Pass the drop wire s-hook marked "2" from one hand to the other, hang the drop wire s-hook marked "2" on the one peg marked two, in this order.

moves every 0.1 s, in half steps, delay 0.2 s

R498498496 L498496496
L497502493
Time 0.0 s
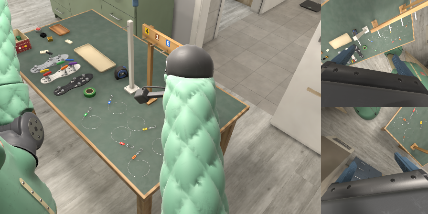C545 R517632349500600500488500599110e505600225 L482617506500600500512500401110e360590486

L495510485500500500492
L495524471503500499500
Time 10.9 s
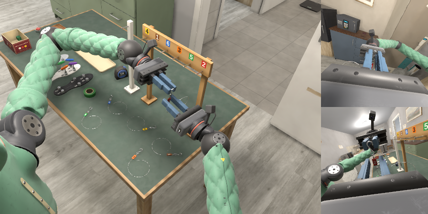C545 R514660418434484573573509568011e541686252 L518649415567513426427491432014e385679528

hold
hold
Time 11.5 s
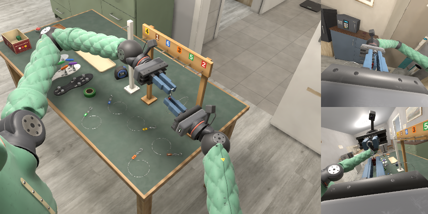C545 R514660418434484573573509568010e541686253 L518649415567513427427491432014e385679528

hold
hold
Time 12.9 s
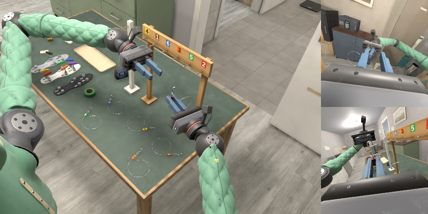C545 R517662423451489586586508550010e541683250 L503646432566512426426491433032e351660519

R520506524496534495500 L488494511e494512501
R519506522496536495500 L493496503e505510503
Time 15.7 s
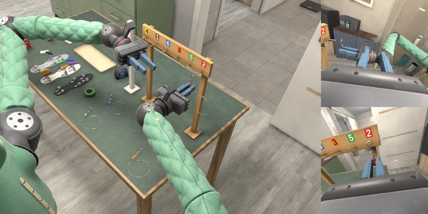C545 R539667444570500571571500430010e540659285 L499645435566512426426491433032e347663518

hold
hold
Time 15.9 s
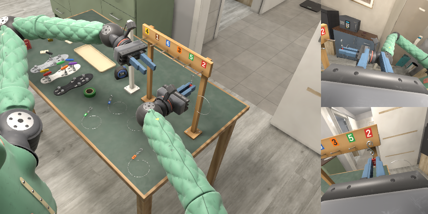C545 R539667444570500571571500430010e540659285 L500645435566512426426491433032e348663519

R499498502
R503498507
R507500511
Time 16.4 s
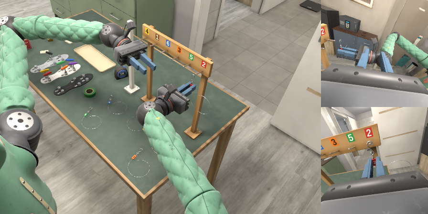C545 R540668446570500571571500430010e540659287 L500645435566512426426491433032e347663519

R515502517
R515502517
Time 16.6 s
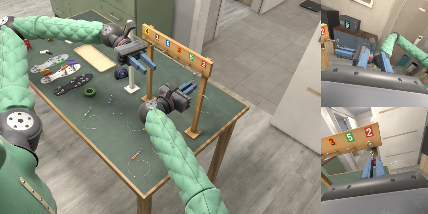C545 R542668448570500571571500430010e540660288 L500645435566512426426491433032e347663519

R516500515
R513502513
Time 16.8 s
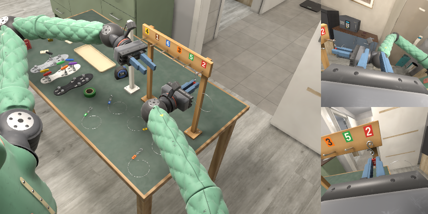C545 R544669450570500571571500430010e540661290 L500645435566512426426491433032e347663519

R511502509
R505502503
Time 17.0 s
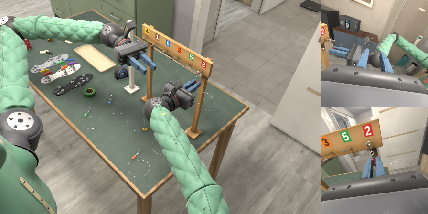C545 R545669452570500571571500430010e540661291 L500645435566512426426491433032e347663519

R500500500
hold
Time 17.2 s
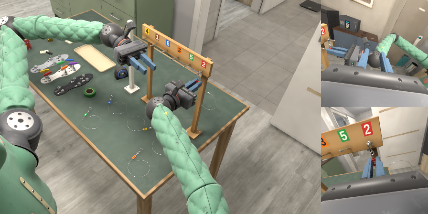C545 R546670453570500571571500430010e540662292 L500645435566512426426491433032e347663519

hold
hold
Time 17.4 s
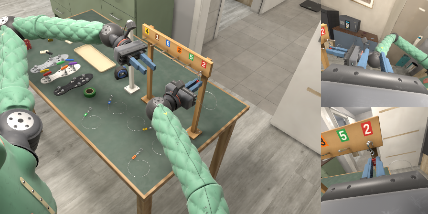C545 R546670453570500571571500430010e540662292 L500645435566512426426491433032e347663519

R498500499500500500528
hold
hold
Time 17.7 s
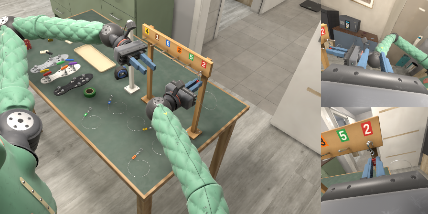C545 R546670453570500571571500430010e540662292 L500645435566512426426491433032e347663519

hold
hold
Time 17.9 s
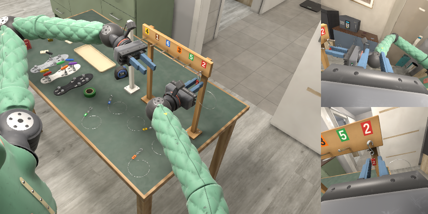C545 R546670453570500571571500430038e540662292 L500645435566512426426491433032e347663519

hold
R495494492
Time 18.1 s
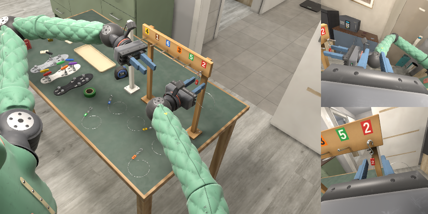C545 R546670453570500571571500430038e540662292 L500645435566512426426491433032e347663519

R489496488
R477496476
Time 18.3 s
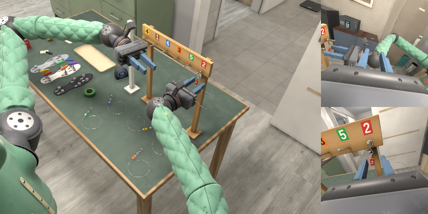C545 R546670453570500571571500430038e540662292 L500645435566512426426491433032e347663519

R464496463
R453496451
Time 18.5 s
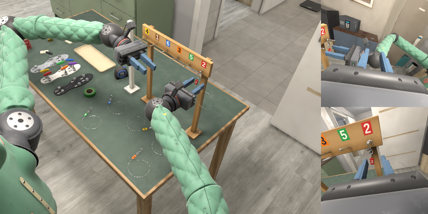C545 R544670451570500571571500430038e540662290 L500645435566512426426491433032e347663519

R442496445
R444496446
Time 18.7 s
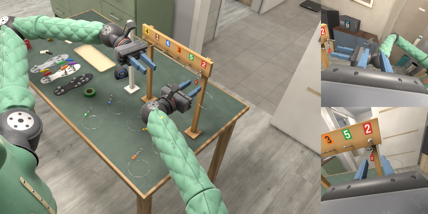C545 R538670444570500571571500430038e540661287 L500645435566512426426491433032e347663519

R450498452
R461498461
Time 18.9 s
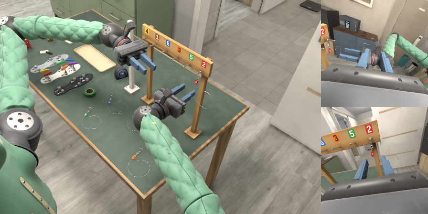C545 R533670439570500571571500430038e541661283 L499645435566512426426491433032e347663519

R472496473
R484496485
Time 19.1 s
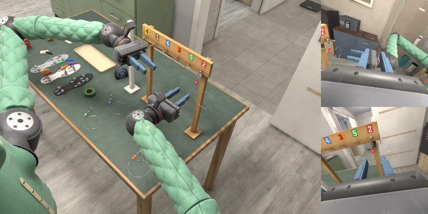C545 R528670434570500571571500430038e541661281 L500645435566512426426491433032e347663519

hold
hold
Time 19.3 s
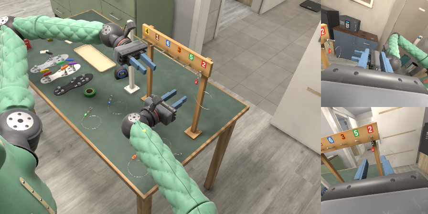C545 R527670433570500571571500430038e541661280 L500645435566512426426491433032e347663519

hold
hold
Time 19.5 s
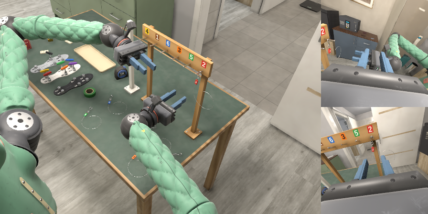C545 R527670433570500571571500430038e541661280 L500645435566512426426491433032e347663519

hold
hold
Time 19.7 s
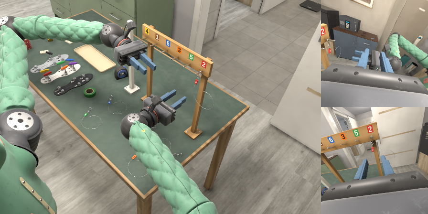C545 R527670433570500571571500430038e541661280 L500645435566512426426491433032e348663519

hold
hold
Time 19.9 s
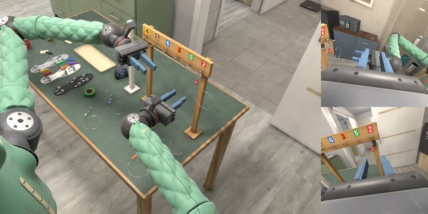C545 R527670433570500571571500430038e541661280 L500645435566512426426491433032e347663519

hold
hold
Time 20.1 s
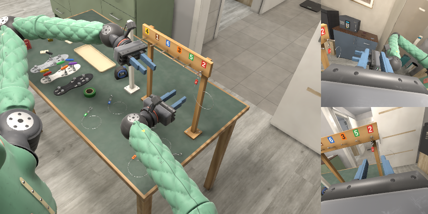C545 R527670433570500571571500430038e541661280 L500645435566512426426491433032e347663519

hold
hold
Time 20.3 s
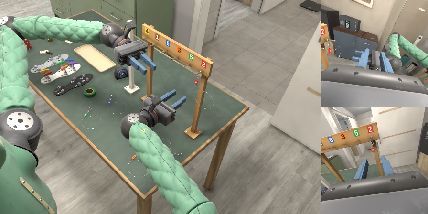C545 R527670433570500571571500430038e541661280 L500645435566512426426491433032e347663519

done
